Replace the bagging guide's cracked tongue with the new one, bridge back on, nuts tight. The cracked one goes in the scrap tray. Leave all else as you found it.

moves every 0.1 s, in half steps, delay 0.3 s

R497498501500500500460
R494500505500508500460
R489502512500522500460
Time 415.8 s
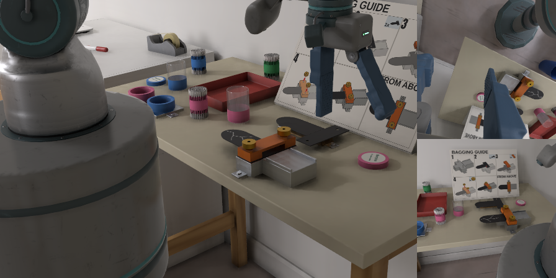C524 R541584456500600500430500571090e482444455

R482508526500548500465
R474516541501574498500
R466522552500594500500
R461522556500604500500
R459524559501608498500
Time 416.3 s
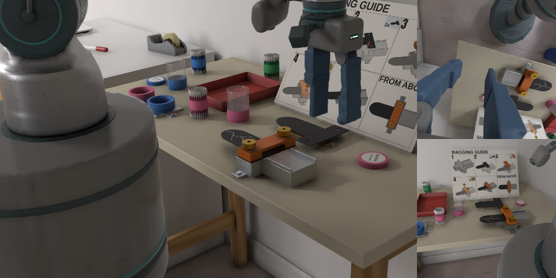C524 R538586461500600500451500587041e482444456

R461524560501608498500
R462524559501608498500
R462524559501608498500
R460524558501608498500
R463524557501608498500
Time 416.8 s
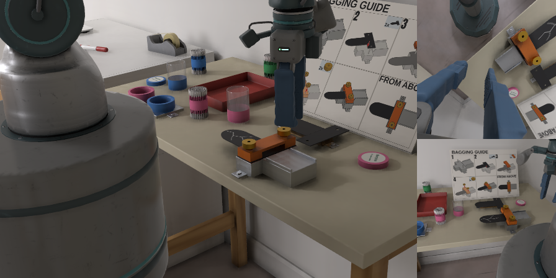C524 R529593476500600499545501589039e483445464

R464528555503608499500
R465530554503610499500
R469532544500606500500
R474534538500602500500
R482532526503582499500
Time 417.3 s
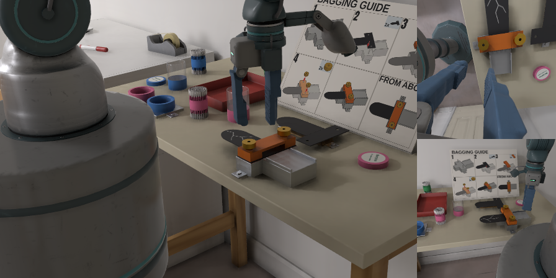C524 R520601492500600500600500508039e485448475

R489524512502556501500
R496512502500530500500
R498502499500512500500
R498498499
hold
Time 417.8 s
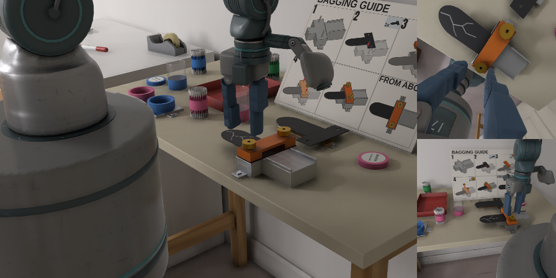C524 R515609499500600500579500438039e489453484

hold
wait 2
R496496499
hold
hold
R498498499500500500496
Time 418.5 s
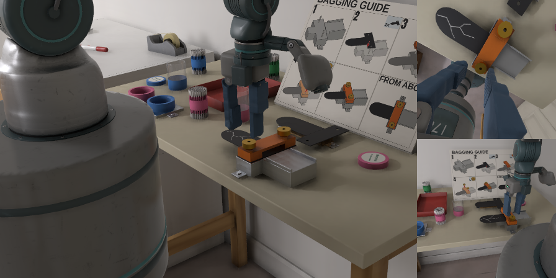C524 R515609499500600500577500437039e489454485

R500508500
R500518500
R500526500
R500528500
R499526502
